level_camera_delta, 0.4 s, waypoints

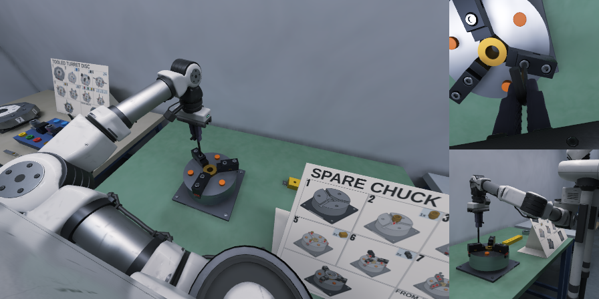R -104 359 436, 0 100 0, -91 0 42, 8. Base. Camera 614, 0 70 72, 100 0 0

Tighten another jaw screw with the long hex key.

R497500503500609500492 B500500500
